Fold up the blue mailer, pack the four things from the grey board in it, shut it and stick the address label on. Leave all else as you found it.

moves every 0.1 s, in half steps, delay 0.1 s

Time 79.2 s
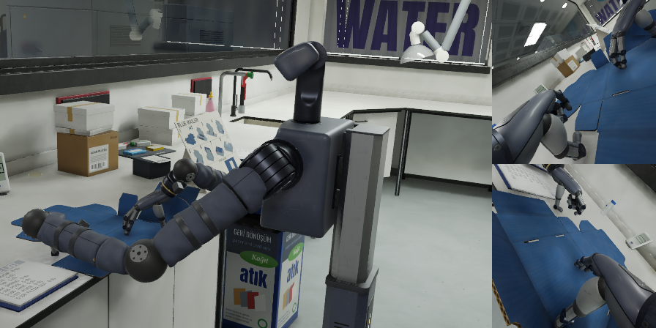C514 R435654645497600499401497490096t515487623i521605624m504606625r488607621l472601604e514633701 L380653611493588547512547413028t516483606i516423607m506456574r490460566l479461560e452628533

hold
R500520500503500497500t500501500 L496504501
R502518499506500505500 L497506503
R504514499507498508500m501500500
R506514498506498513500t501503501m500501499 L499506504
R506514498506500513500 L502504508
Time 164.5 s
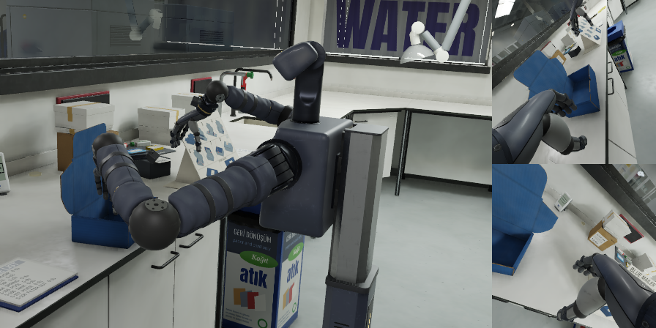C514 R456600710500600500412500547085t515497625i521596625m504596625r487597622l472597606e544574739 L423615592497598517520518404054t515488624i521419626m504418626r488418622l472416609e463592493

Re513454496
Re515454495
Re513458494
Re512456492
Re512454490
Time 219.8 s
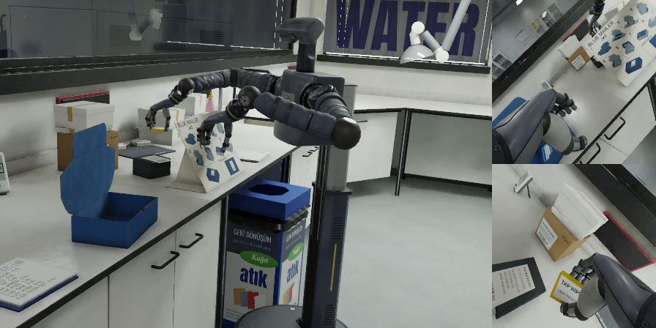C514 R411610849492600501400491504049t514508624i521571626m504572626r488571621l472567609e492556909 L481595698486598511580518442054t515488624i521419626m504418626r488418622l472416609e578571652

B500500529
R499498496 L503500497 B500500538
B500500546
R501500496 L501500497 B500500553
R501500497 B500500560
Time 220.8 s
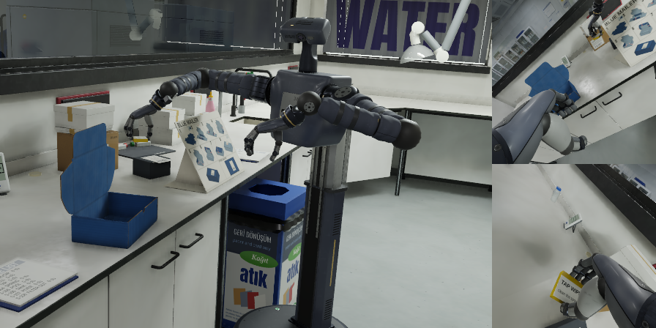C514 R401610785492600497406492468049t514508624i521571626m504572626r488571621l472567609e455556871 L522595671483598505595518476054t515488624i521419626m504418626r488418622l472416609e630571664

B500500580
B500500580
B500500578
B500500575
B500500570
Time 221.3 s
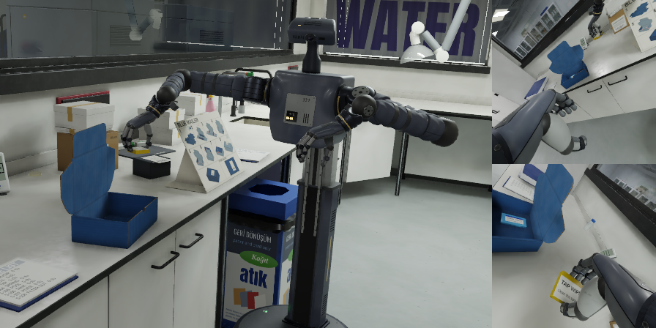C514 R411610734493600495420492441049t514508624i521571626m504572626r488571621l472567609e437556832 L561595661482598499598518505054t515488624i521419626m504418626r488418622l472416609e666571687

B500500565
B500500559
R499500503 B500500552
B500500543
R499500503 L498500501 B500500535
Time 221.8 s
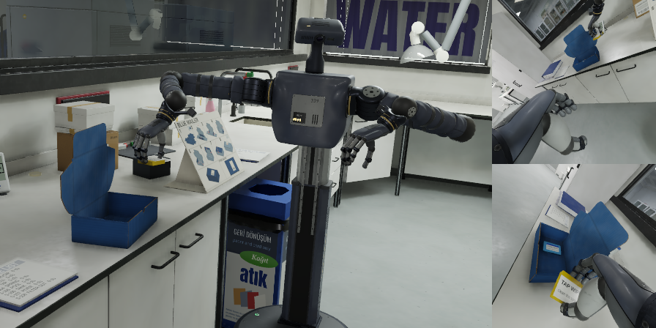C514 R430610697494600494436492423049t514508624i521571626m504572626r488571621l472567609e431556798 L593595663483598495594518529054t515488624i521419626m504418626r488418622l472416609e688571712

B500500526
B500500516
R497500503 L496498499 B500500507
hold
L498500501
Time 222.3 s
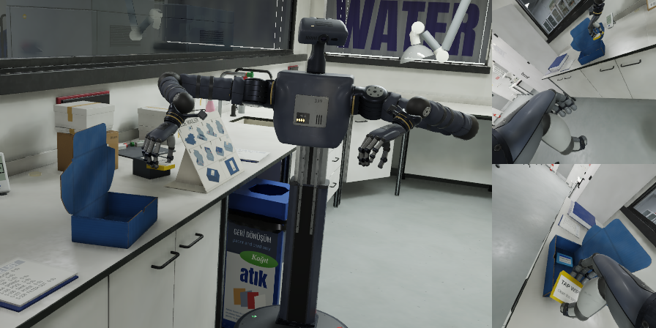C514 R438610685495600493443492418049t514508624i521571626m504572626r488571621l472567609e431556787 L604595665483598494591518537054t515488624i521419626m504418626r488418622l472416609e694571722

hold
hold
R461526477502478499500
R420554454504458499500
R408560449503456497500
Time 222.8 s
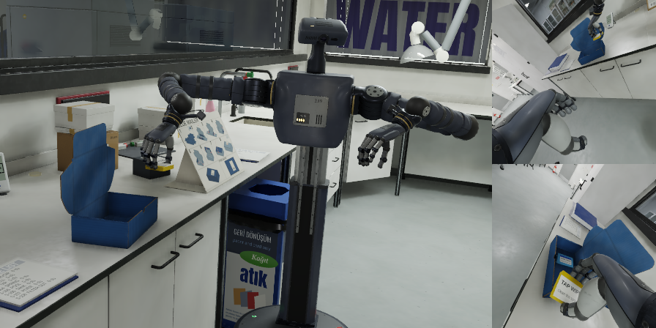C514 R435612684496600494449492415049t514508624i521571626m504572625r488571621l472567609e431557786 L604595665483598494591518537054t515488624i521419626m504418626r488418622l472416609e694572722

R416552453501458497500
R430552451500466500500
R448558443498478501500
R469570449498488501500
R486588471499494503500e514532445
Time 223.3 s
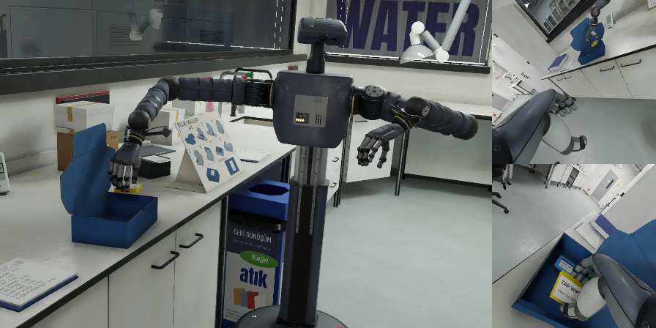C514 R415628670500600495480496402049t514508624i521571626m504572625r488571621l472567609e433559771 L603595665484598494591518537054t515488624i521419626m504418626r488418622l472416609e694571722

R495592491e511530463
R497578499
R501560502
R502542499
R500528500
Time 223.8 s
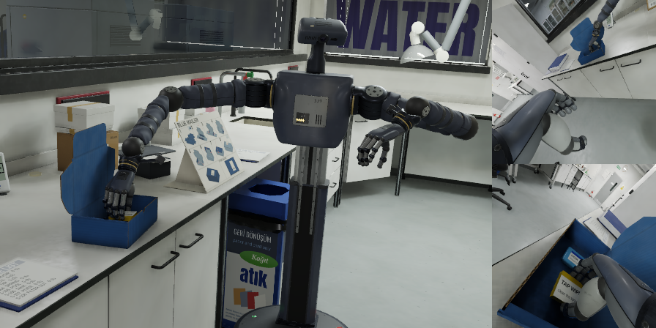C514 R413649666499600495482495402049t514508624i521571626m504572625r488571621l472567609e436568761 L603595665484598494591518537054t515488624i521419626m504418626r488418622l472416609e694571722

Rt502526497m500490496r500498500
hold
R499504503
hold
Rt500515499i500492498m500495498r500499500
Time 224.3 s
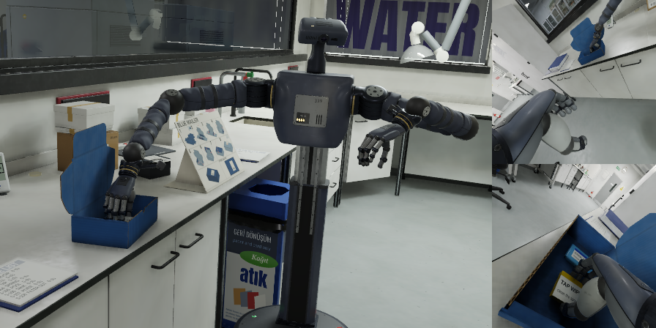C514 R413653666498600494482494402049t515508624i521571626m504572625r488570621l472567609e436570760 L603595665483598494591518537054t515488624i521419626m504418626r488418622l472416609e694571722

Rt500501500i500499500m500499500r500499500
Rt500499500i500501500m500501500r500501500l500502500
Rt500498500i500503500m500503500r500503500l500503500
Rt500498500i500504500m500504500r500504500l500505500
Rt500495500i500510500m500510500r500509500l500510500
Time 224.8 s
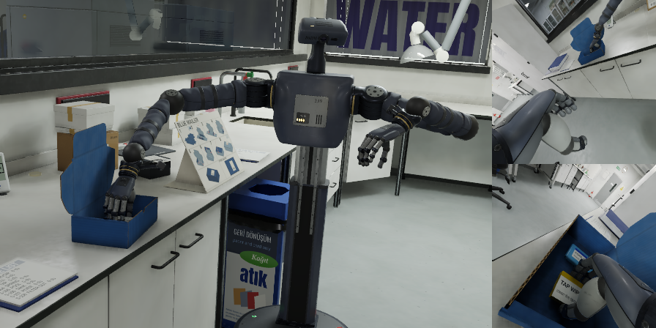C514 R413653666498600495482495402054t515504624i521573626m504573625r488572621l472569609e436570761 L603595665483598494591518537054t515488624i521419626m504418626r488418622l472416609e694572722

Ri500512500m500511500r500513500l500519500
Rm500509500
Rt499500500
Rt500502500
hold
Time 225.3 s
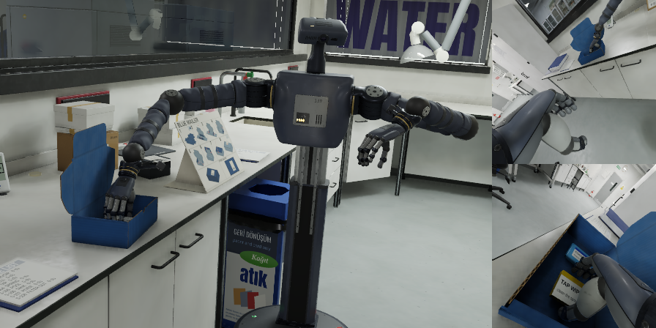C514 R413653666499600495482495402071t515500624i521586626m504586625r488586621l472589609e436570761 L603595665484598494591518537054t515488624i521419626m504418626r488418622l472416609e694572722

R501500497t500502500
Rt500502500
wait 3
R500488500
R499464503t500501501
R499432503t500502500
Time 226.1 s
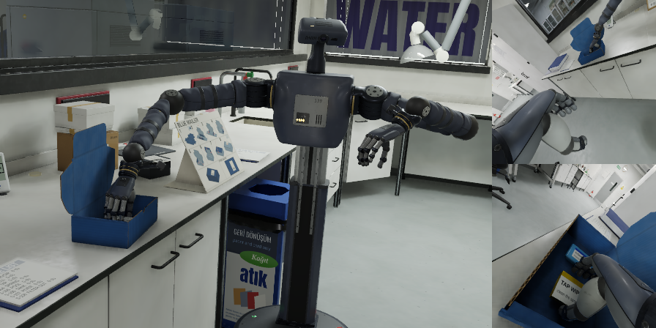C514 R413652666499600495482495402069t515503624i521586626m504586625r488587621l472589609e436570761 L603595665484598494591518537054t515488624i521419626m504418626r488418622l472416609e694572722

R501402502t500504500
R509390514500504500500t500493500i500510500m500510500r500510500l500508497
R524398543500510500500t500484499i500516500m500518500r500515500l500514494e483452571 Le500500500
R542420560500518500500t500486499i500513500
R562440556499528498500i500507499r500508500
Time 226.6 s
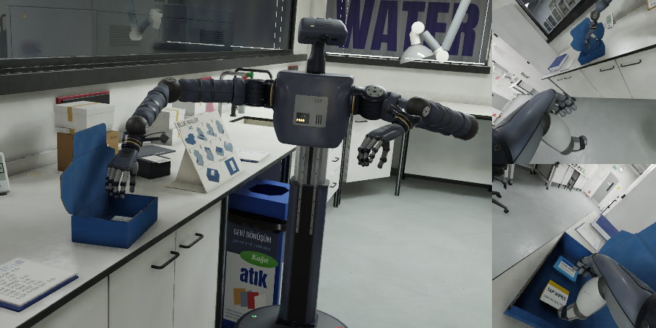C514 R415628670498600495479494402085t515497625i521597626m504596626r488596622l472597606e432559772 L603595664483598494591518537054t515488624i521419626m504418626r488418622l472416609e694572722

R574448548497536499500r500505500
R584446545498542501500
R588446545498544501500
R558462532498530501500
R521488514
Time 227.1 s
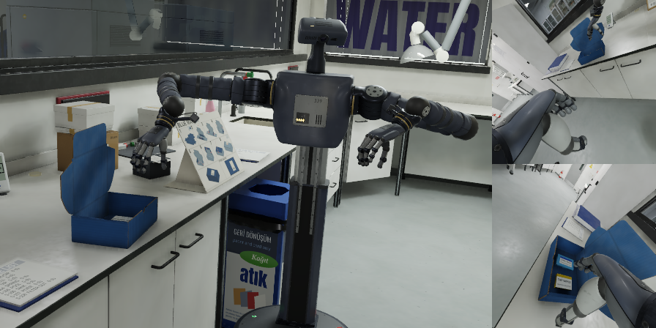C514 R435612684495600492447491416096t515490624i521604625m504604625r488605622l472602604e431556787 L603595665484598494591518537054t515488624i521419626m504418626r488418622l472416609e694572722

R503502501
R499504498502500499500
hold
hold
hold
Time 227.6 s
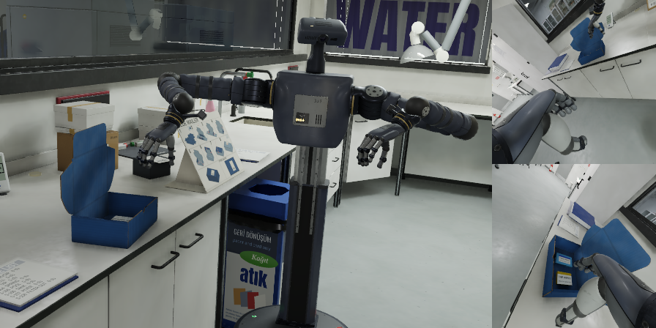C514 R438610686495600492443491418096t515490624i521604625m504604625r488605622l472602604e431556787 L603595665484598494591518537054t515488624i521419626m504418626r488418622l472416609e694571722

hold
hold
R500502500
R502502499
hold
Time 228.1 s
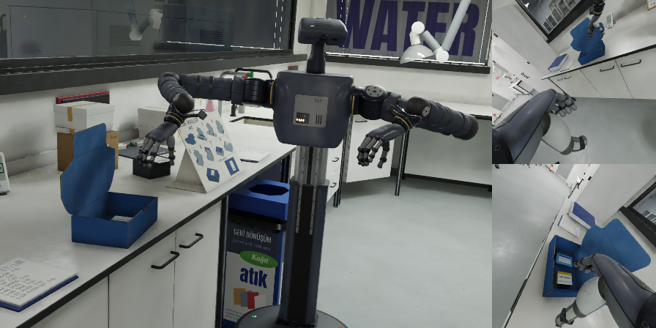C514 R438610686495600493443491418096t515490624i521604625m504604625r488605622l472602604e431556787 L603595665484598494591518537054t515488624i521419626m504418626r488418622l472416609e694571722

hold
hold
B500500498
B500500491
B500500480
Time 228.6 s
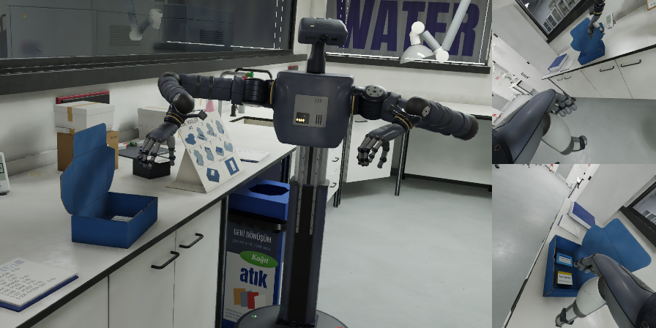C514 R438610686495600493443491418096t515490624i521604625m504604625r488605622l472602604e431556787 L603595665483598494591518536054t515488624i521419626m504418626r488418622l472416609e694571722

L498500501 B500500469
R497500503 B500500459
L496498501 B500500449
R497500503 L496498501 B500500441
B500500434
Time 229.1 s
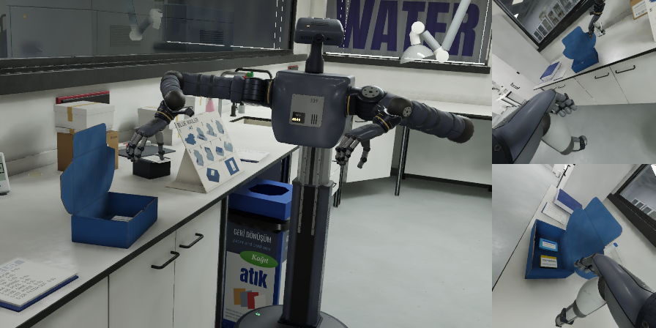C514 R425610704494600494433491426096t515490624i521604625m504604625r488605622l472602604e432556805 L586595662483598496595518524054t515488624i521419626m504418626r488418622l472416609e684572707

B500500429
L500500500 B500500425
B500500423
R501500502 B500500422
B500500423
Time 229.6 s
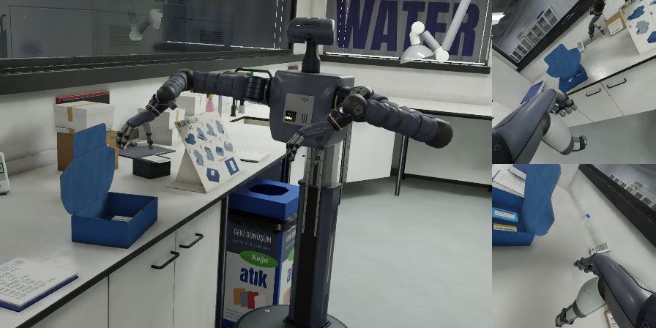C514 R406610752492600496414491450096t515490624i521604625m504604625r488605622l472602604e441556843 L546595664482598501598518495054t515488624i521419626m504418626r488418622l472416609e656572679

B500500425
B500500430
B500500436
B500500443
B500500450
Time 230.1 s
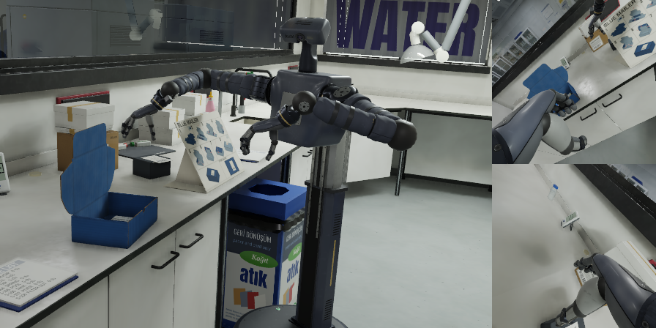C514 R401611798491600498404491474096t515490624i521604625m504604625r488605622l472602604e460556877 L513595675483598506593518469054t515488624i521419626m504418626r488418622l472416609e622572661

R501498497 L502500499 B500500460
B500500470
B500500481
L503500497 B500500492
R501500496
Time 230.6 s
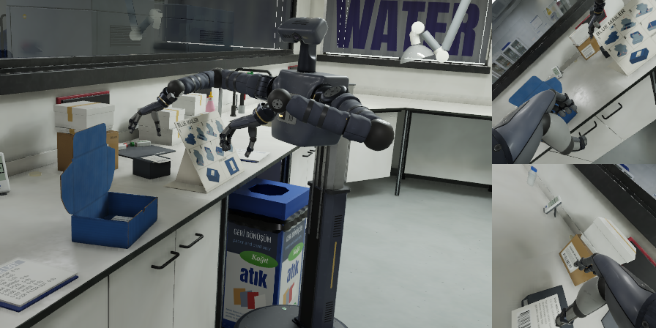C514 R403610819491600499401491486096t515490624i521604625m504604625r488605622l472602604e473556892 L500595683484598508589518458054t515488624i521419626m504418626r488418622l472416609e604572655

hold
R499500498
hold
hold
hold
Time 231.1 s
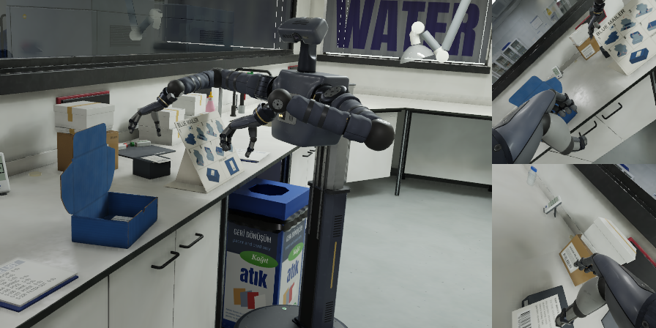C514 R403610818491600499401491486096t515490624i521604625m504604625r488605622l472602604e472556892 L500595683484598508589518458054t515488624i521419626m504418626r488418622l472416609e604572655

hold
R502500554500516500500t500498499i500502499m500502500r500502500l499503499
R506502609500530500500
R508502632500536500500l500502499
R506502632500536500500t500499500
R506504630500536500500
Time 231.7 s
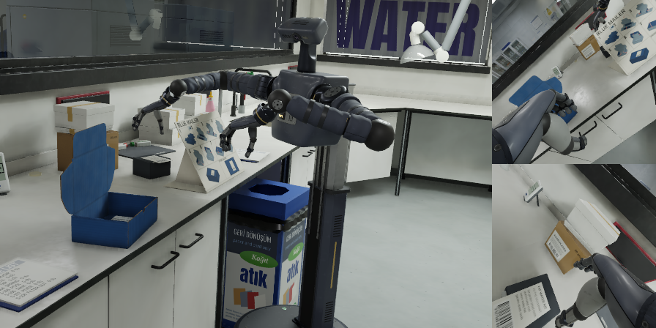C514 R404611837491600500401491504096t515488623i521602625m504606625r488607621l472605602e482560900 L500595683484598508589518458054t515488624i521419626m504418626r488418622l472416609e604572655

R500508626500534500500
R478524614502530499500
R454542605502524499500e504506499
R442554602500522500500e490504495
R440554601501522502500
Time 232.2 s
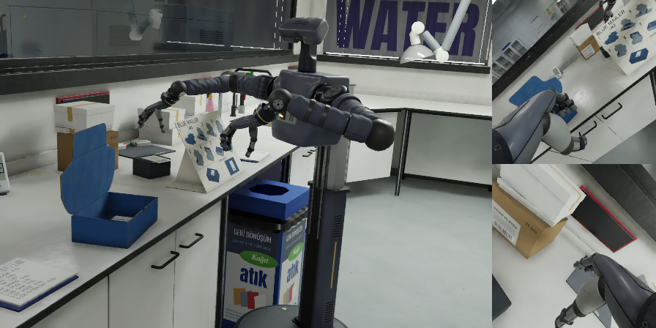C514 R400616870492600503406491533096t515487623i521602626m504606625r488607621l472605602e494563907 L500595683484598508589518458054t515488624i521419626m504418626r488418622l472416609e604572655

R442554600503522501500
R441552599503520503500
R442552600501520504500
R444548594501520502500
R464530558501514502500
